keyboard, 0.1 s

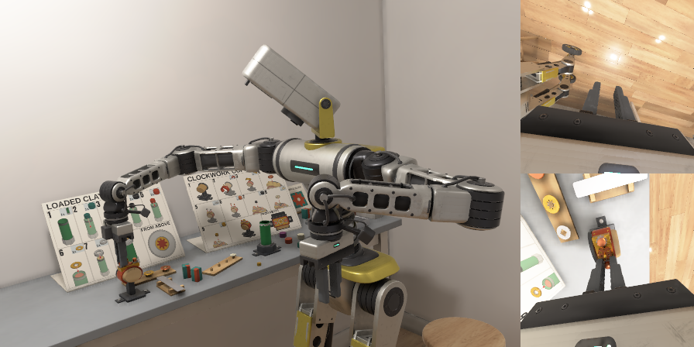R -448 524 1451, -1 100 -1, 60 0 -80, 11. L 104 452 972, 0 100 0, -73 0 -68, 25. Base. Camera 645, -2 20 98, 100 8 0

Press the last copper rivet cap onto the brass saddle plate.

R> f2 x11
